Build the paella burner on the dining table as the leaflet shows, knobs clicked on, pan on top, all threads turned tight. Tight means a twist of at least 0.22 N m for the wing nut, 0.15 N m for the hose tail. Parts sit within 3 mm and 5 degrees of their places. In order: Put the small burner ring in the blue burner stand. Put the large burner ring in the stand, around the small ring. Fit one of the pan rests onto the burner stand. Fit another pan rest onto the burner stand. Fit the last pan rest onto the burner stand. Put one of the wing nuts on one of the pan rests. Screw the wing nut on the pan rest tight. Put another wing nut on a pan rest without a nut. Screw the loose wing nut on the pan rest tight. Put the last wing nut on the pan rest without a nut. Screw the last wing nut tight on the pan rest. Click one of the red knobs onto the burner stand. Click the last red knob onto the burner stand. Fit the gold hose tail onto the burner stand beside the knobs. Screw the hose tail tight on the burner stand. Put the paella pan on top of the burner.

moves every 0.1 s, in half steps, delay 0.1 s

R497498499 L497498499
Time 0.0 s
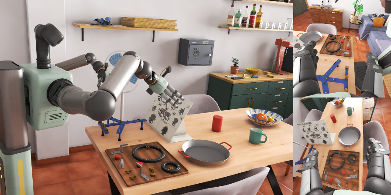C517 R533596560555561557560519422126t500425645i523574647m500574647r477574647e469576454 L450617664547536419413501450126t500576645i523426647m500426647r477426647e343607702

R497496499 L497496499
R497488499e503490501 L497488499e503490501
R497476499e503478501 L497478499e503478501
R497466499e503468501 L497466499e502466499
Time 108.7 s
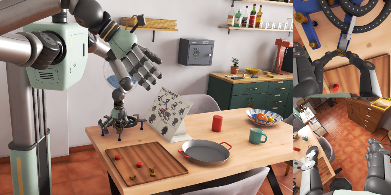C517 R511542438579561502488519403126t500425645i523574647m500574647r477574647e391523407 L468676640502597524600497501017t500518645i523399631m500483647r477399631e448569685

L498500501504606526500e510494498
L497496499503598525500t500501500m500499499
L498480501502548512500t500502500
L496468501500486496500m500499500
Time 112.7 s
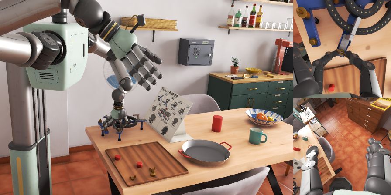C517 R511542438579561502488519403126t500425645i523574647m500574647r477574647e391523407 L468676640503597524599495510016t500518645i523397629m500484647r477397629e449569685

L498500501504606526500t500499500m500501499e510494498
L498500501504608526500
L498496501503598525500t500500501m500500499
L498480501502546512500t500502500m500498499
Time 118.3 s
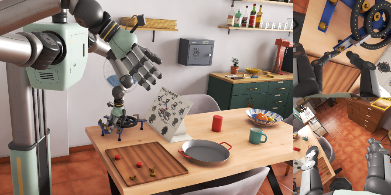C517 R511542438579561502488519403126t500425645i523574647m500574647r477574647e391523407 L468672640502597524558479579021t500520645i523400631m500481646r477400631e449567685

L498500501496394474500t500497499m500504499
L498500501496394474500t500489496i500501500m500517493r500500499
L498500501496394474500t500498500i500499499m500502500r500497497
L498498501496396474500t500493498i500501501m500510497r500498498
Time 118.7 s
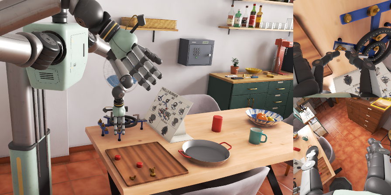C517 R511542438579561502488519403126t500425645i523574647m500574647r477574647e391523407 L468672640502597524480477595007t500515643i523399631m500490643r477402633e449567685

L496498501496394474500t500503502i500498499m500493503r500498498
L498502501497402475500e502500499
L498518501498454488500t500504502r500495495
L500532500501512502500
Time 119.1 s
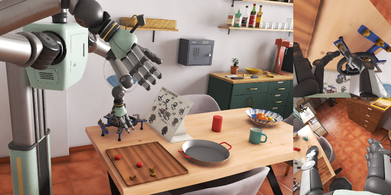C517 R511542438579561502488519403126t500425645i523574647m500574647r477574647e391523407 L468673640502597524419488557013t500516645i523397629m500485646r477404635e448568685

L498524501502562516500
L498508501502594523500
L498500501503606525500
L498498501504608526500m500500501
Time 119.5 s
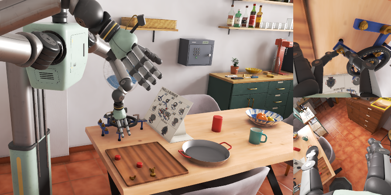C517 R511542438579561502488519403126t500425645i523574647m500574647r477574647e391523407 L468676640502597524469478592015t500517645i523397629m500484646r477402633e448569685

L500500500504608526500
L500500500504606526500e512494498
L500500500504608526500
L498500501502610527500
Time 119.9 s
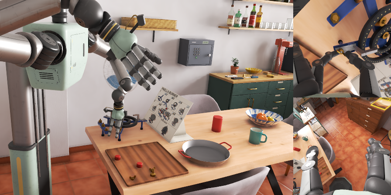C517 R511542438579561502488519403126t500425645i523574647m500574647r477574647e391523407 L468676640502597524550478584016t500518645i523397629m500483647r477402633e450568684

L498500501504606526500
L497498499504606526500t500500499m500501499
L497498499504608526500
L498500501504608526500
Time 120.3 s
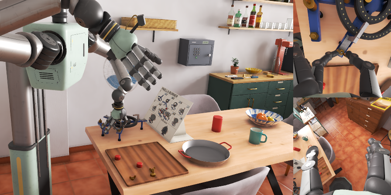C517 R511542438579561502488519403126t500425645i523574647m500574647r477574647e391523407 L468676640502597524598492521016t500518645i523397629m500484647r477402633e450567684

L500500500504608526500
L499500498504608526500
L497498499504606526500e510494498
L498496501503598525500m500502499r500496497
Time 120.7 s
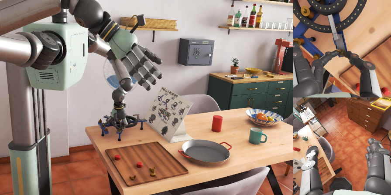C517 R511542438579561502488519403126t500425645i523574647m500574647r477574647e391523407 L468676640503597524587510452017t500518644i523397629m500483647r477402633e451567684

L498482501501548513500m500501500r500499499
L496468501499486496500m500499500r500501500
L496474501498438484500t500501500r500501501
L498490501498408477500m500498500r500499499
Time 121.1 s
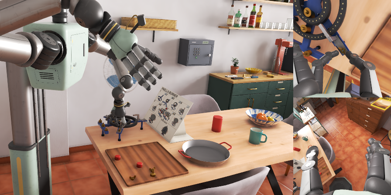C517 R511542438579561502488519403126t500425645i523574647m500574647r477574647e391523407 L468672640503597524582512443017t500518644i523397629m500483647r477402633e451564685

L498498501497394475500r500497498
L500500500496394474500t500501500m500499500r500498498
L498502501496394474500r500496496
L498500501496394474500e502500499
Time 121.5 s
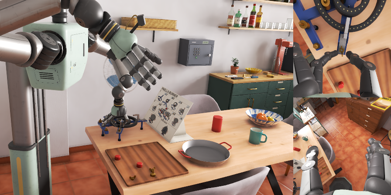C517 R511542438579561502488519403126t500425645i523574647m500574647r477574647e391523407 L468672640502597524599495509019t500519645i523397629m500482647r477401632e450565685

L498498501496392474500r500496496
L498498501496392474500r500496496
L498500501496392474500
L498500501496394474500t500499500m500502500
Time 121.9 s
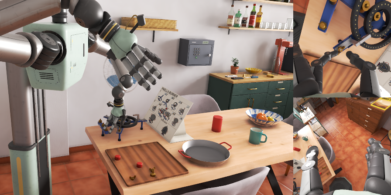C517 R511542438579561502488519403126t500425645i523574647m500574647r477574647e391523407 L468672640502597524559479578020t500520645i523397629m500482647r477402633e450565685

L498498501496394474500t500498500m500504499
L499498503496392474500t500490497i500503502m500516494r500498498
L498500501497394475500t500499500i500500499m500501500r500496496
L498500501496392474500t500494498i500502501m500509497r500497497e505500496
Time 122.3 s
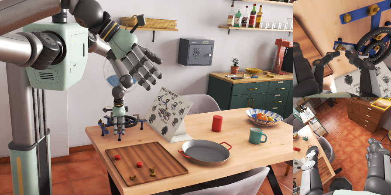C517 R511542438579561502488519403126t500425645i523574647m500574647r477574647e391523407 L468672640502597524471478593006t500515643i523400631m500491644r477403634e449567685

L498500501496392474500t500503502i500498498m500493503
L498502501497402475500i500499500
L498518501499454487500
L500530500500504500500i500499500
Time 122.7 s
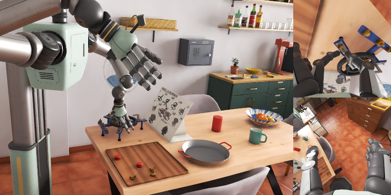C517 R511542438579561502488519403126t500425645i523574647m500574647r477574647e391523407 L468673640502597524419488557012t500516645i523397629m500486646r477403634e449567685

L498522501500518504500t500501500
hold
hold
hold
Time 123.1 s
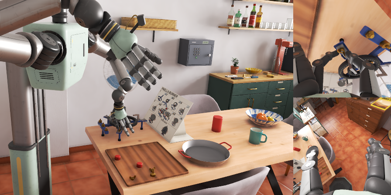C517 R511542438579561502488519403126t500425645i523574647m500574647r477574647e391523407 L468676640502597524424486564015t500518645i523399630m500484647r477403634e449568685

L498500501502536510500
L498500501503572518500
L498500501503584520500
L498498501503586520500
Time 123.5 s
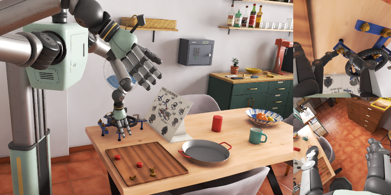C517 R511542438579561502488519403126t500425645i523574647m500574647r477574647e391523407 L468677640502597524459479588016t500518645i523399630m500484647r477403634e450568684

L498498501502588521500
L498500501502586521500
L498500501504586522500
L500500500504586522500e512498498
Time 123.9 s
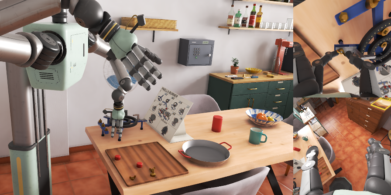C517 R511542438579561502488519403126t500425645i523574647m500574647r477574647e391523407 L468676640503597524516476596016t500518645i523399630m500484647r477403634e449568685

L500500500502586523500
L500498500502586521500
L498498501502586521500t500499500
L498500501503584520500
